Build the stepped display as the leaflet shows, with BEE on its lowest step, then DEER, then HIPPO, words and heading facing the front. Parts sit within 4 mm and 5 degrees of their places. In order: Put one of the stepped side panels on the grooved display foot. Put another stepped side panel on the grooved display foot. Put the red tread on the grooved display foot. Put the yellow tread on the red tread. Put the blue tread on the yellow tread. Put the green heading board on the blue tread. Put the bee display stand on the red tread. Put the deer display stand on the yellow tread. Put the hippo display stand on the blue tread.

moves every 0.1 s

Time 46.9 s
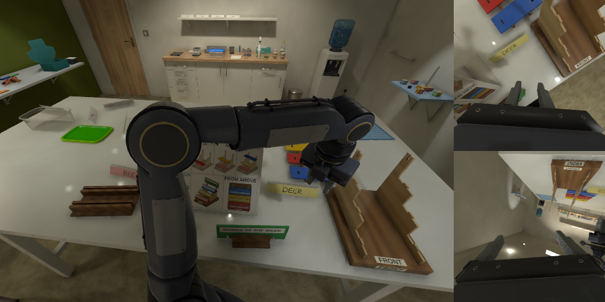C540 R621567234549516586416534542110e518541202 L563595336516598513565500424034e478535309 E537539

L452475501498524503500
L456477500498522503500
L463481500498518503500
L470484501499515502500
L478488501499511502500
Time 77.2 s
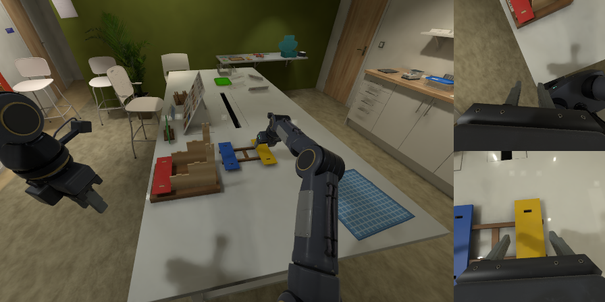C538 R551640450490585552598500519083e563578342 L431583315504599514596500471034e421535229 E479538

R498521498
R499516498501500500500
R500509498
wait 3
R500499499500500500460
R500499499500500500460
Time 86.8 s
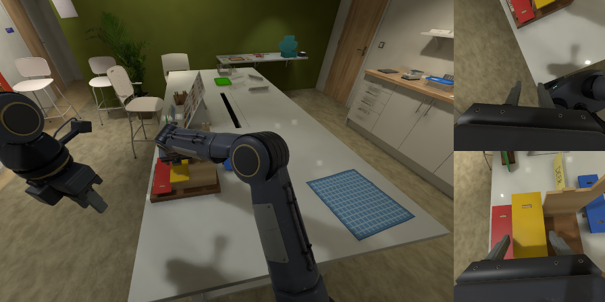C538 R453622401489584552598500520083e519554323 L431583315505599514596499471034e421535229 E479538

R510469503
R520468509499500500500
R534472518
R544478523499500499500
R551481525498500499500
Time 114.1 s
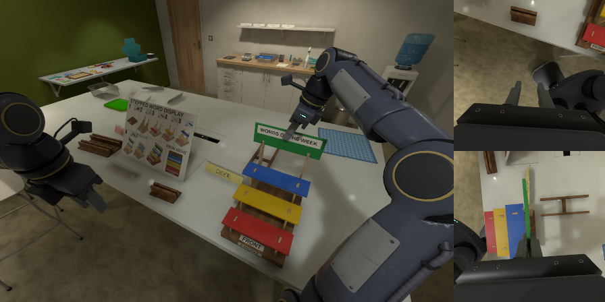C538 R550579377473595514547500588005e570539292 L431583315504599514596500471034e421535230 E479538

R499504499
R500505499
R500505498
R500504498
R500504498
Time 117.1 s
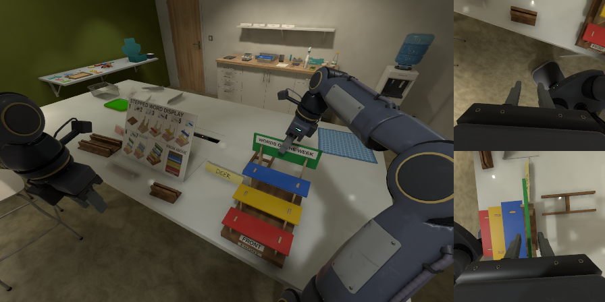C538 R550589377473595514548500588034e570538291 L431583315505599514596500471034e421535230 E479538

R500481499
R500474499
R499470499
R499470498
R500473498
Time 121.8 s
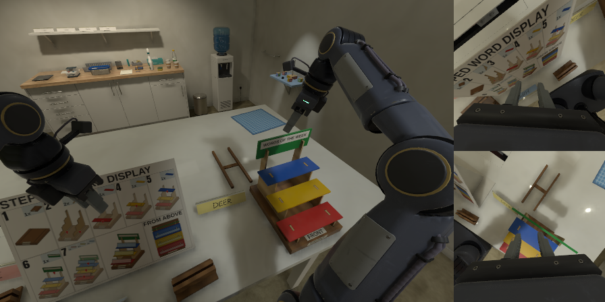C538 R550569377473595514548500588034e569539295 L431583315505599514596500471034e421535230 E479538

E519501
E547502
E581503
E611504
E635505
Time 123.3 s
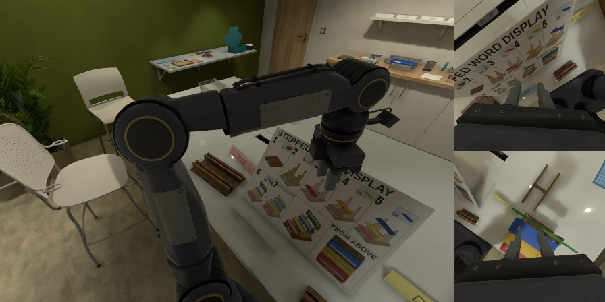C540 R656569231506595530598500481034e584539188 L561582326514599500501500400034e477535310 E551540

hold
hold
L490502508500504500534
L480505518500509501500
L469508528500513502500
L462510536501516502500
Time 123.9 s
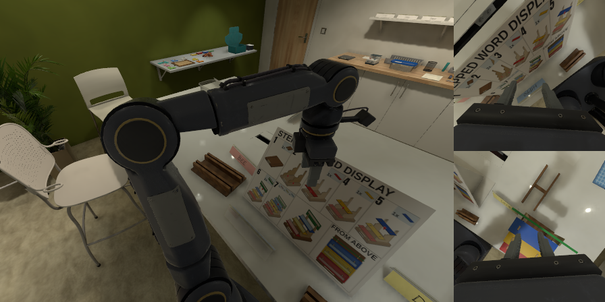C540 R656569231506595530598500481034e584539188 L554584333513599498490500401054e473535309 E551540

L459513540501517502500
L459516543501518503500
L461518543501518503500
L463520544501517502500
L464522546502516502500
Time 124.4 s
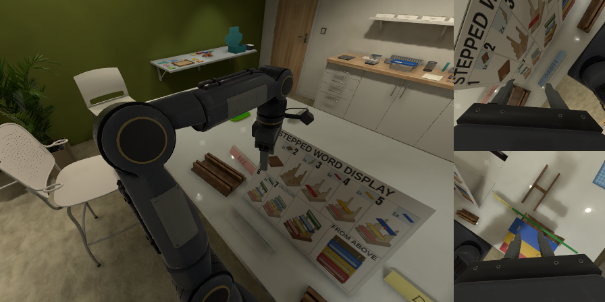C540 R657569231506595530598500481034e584539188 L533593356508600496459499409068e470535307 E551540

L466523547502516502500
L470525548502516502500
L476527549502516502500
L484528550502516502500
L491530552502516501500
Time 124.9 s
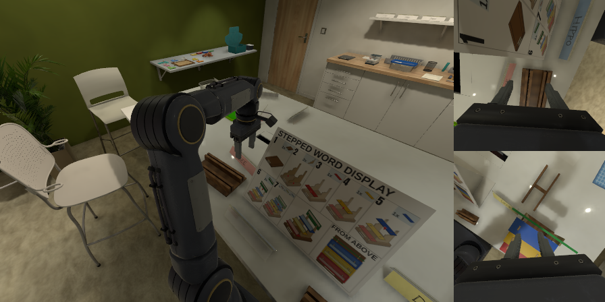C540 R657568231506595530598500481034e584539188 L519608382503600497434499425068e480537317 E551540

L499531551502515501500
L505531550502514501500
L510530547502512501500
L510529542502511501500
L508528530502508500500
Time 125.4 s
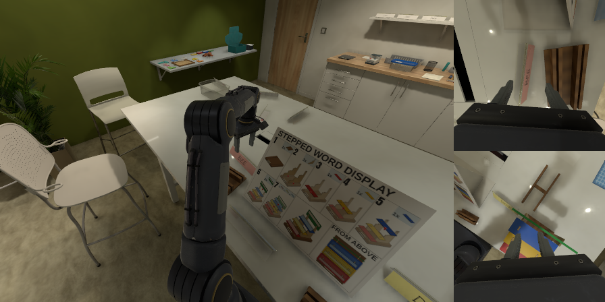C540 R656568231506595530598500481034e584539187 L522626410500600498417499445068e494549337 E551540

L506528519502505500500
L503523508
L501517501501501500500
L501509499
hold
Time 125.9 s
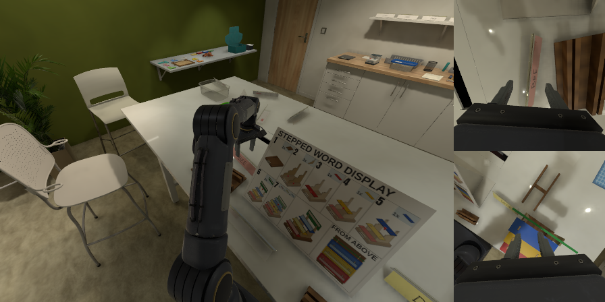C540 R656568231506595530598500481034e584539187 L523636414500600500415500447068e497554343 E551540

hold
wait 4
L499498498
hold
hold
hold
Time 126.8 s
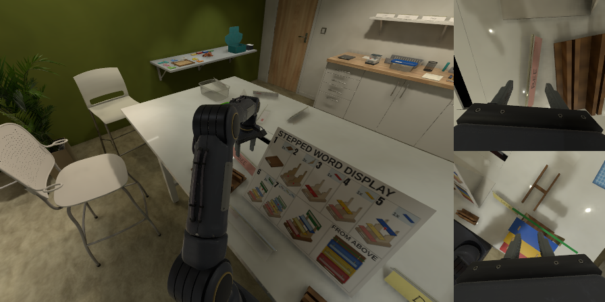C540 R656568231506595530598500481034e584539187 L523635413500600500415500447068e497554343 E551540

L500508499
L500516499500501499500
L500520499
L500519499
L500519498
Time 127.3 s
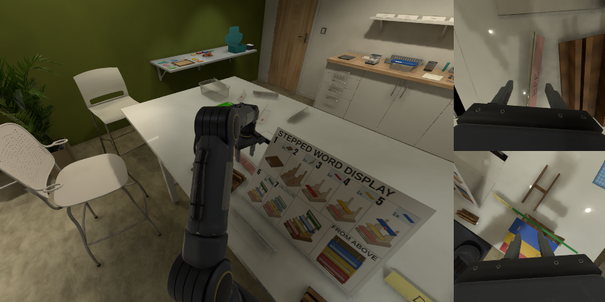C540 R656568231506595530598500481034e584539187 L523644413500600500414500448068e497556345 E551540

L499518499
L499514499
L499510499
hold
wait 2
L500501499500500500497
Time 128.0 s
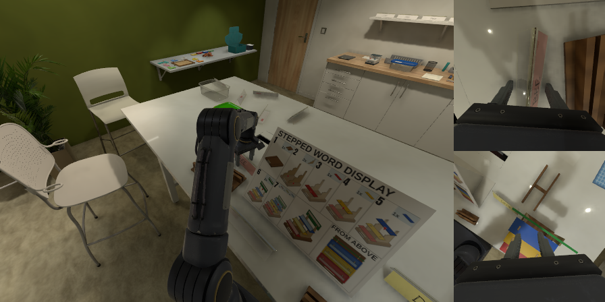C540 R656568231506595530598500481034e584539187 L523650413500600500414500448068e498558347 E551540

hold
hold
L499501499500500500497
hold
L499501499500500500497
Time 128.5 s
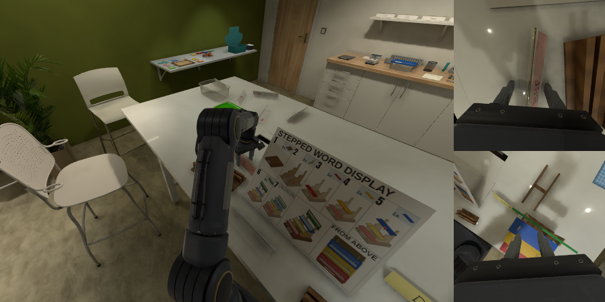C540 R656568231506595530598500481034e584539187 L523650413500600500415500448063e498558347 E551540

hold
L499501499500500500497
hold
L499501500500500500497
hold
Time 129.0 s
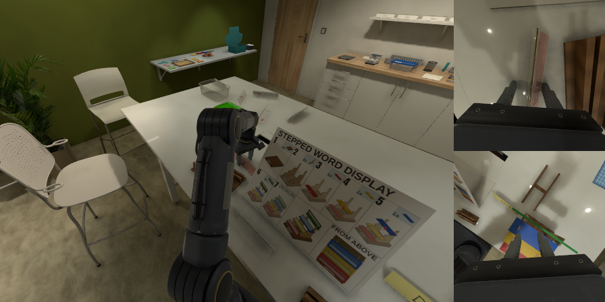C540 R656568231506595530598500481034e584539187 L523650413500600500415500448054e498558347 E551540

L499501500500500500497
hold
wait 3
L499489499
L498477499
L494468495
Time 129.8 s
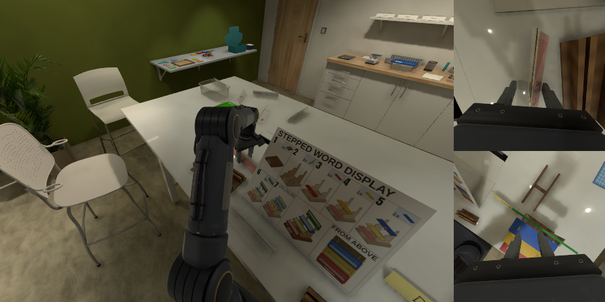C540 R656568231506595530598500481034e584539187 L523644413500600500415500448054e497557345 E551540

L487466489500499499500
L475468480500498499500
L464472473500497499500
L461475467500496500500
L465477463501496500500
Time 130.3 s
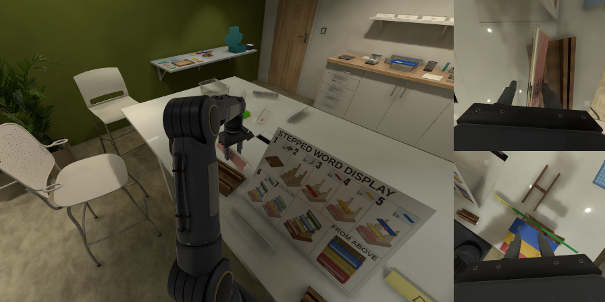C540 R656568231506595530598500481034e584539187 L509630402501600500417501444054e486544332 E551540

L475481455501495499500
L488487449500495499500
L505496448500495499500
L518502447500494499500
L525503449500495499500
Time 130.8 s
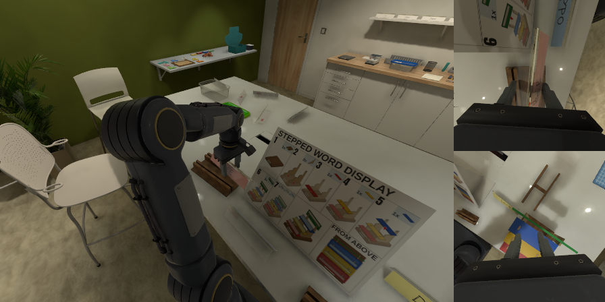C540 R657568231506595530598500481034e584539188 L508626373503600502423504436054e473536310 E551540

L527501449500496499500
L527499449501496499500
L527498449500496499500
L525498452500497499500
L523498457500498499500
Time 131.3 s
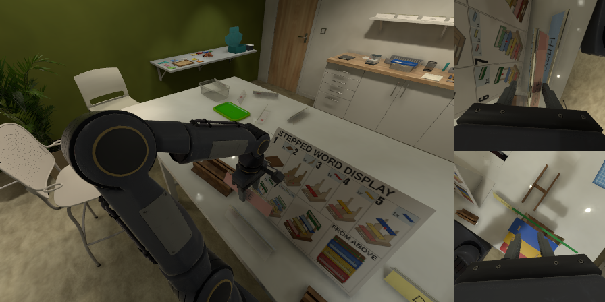C540 R657568231506595530598500481034e584539188 L522626347504600505428506431054e464535301 E551540

L520497463500498499500
L516497469
L512498477499499500500
L508499485499499500500
L504499492
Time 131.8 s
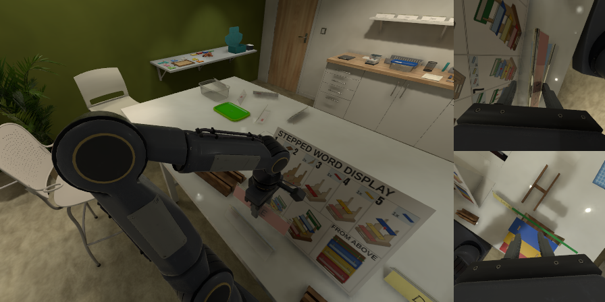C540 R657569231506595530598500481034e584539188 L530625335504600504430506429054e462536300 E551540

L500499497
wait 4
L499500500
hold
hold
hold
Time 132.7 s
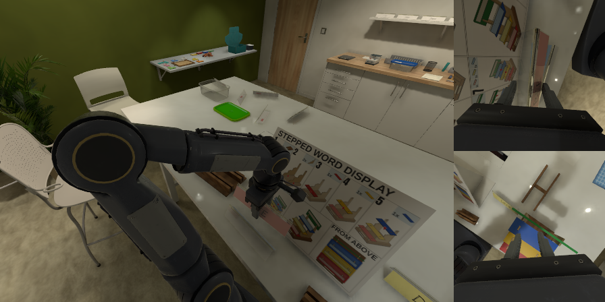C540 R657568231506595530598500481034e584539188 L530625334504600504430506429054e462536300 E551540

B500497499
L499499500 B498490494
B496480488
B493469482
B491459476
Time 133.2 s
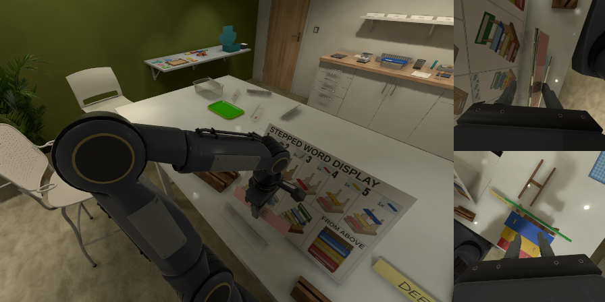C541 R657568231506595530598500481034e585539184 L530625334505600504430506429054e464535297 E551540

L501499497501500500500 B490451471
B488445467
B486440464
B486437463
B486435462
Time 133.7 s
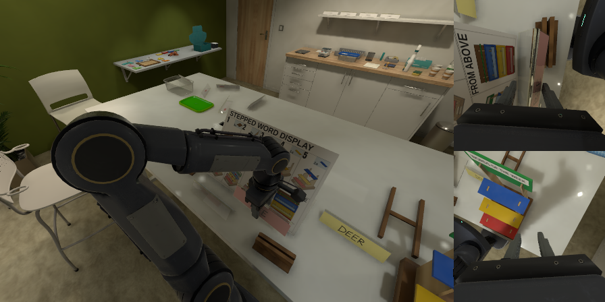C540 R656568231506595530598500481034e584539187 L530625334505600504430506429054e462536299 E551540

B485436462
B485437462
B487442465
B489447468
B491457474
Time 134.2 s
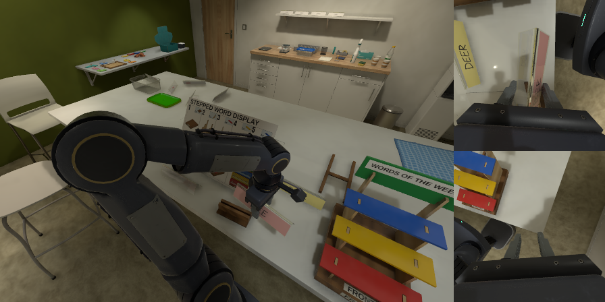C540 R656569231506595530598500481034e584539189 L530625335504600505430507429054e462536301 E551540

L497500502 B493465480
B495474485
B497485491
hold
hold
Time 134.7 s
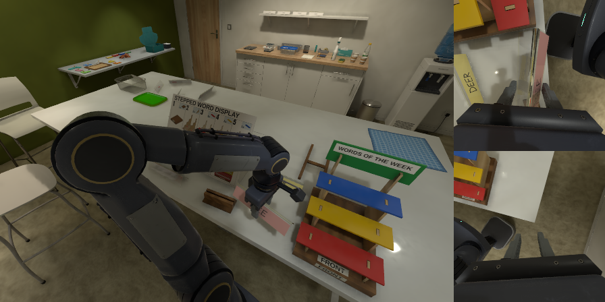C540 R656569232506595530598500481034e584539189 L529625335504600505430507429054e462536301 E551540

hold
hold
hold
hold
hold
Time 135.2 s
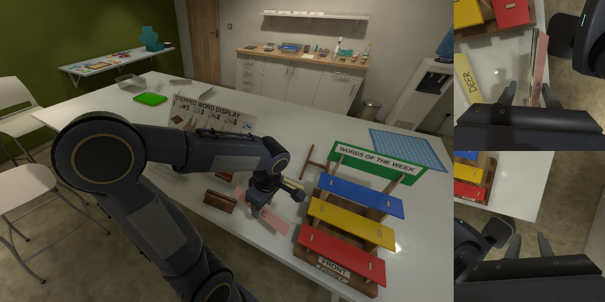C540 R657569231506595530598500481034e584539188 L530625334505600505430506429054e462536300 E551540

L508498494500499500500
L518496487501497499500
L529495479501496499500
L536494474501495499500
L542493471501494499500
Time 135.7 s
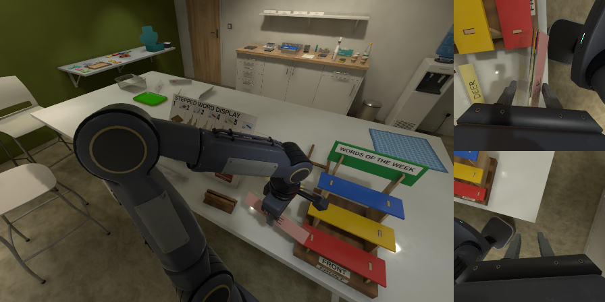C540 R657568231506595530598500481034e584539188 L542623326505600506434508425054e468535305 E551540

L545492469501493498500
L545492469501493498500
L544493469501493498500
L540493472501494499500
L536494475501495499500
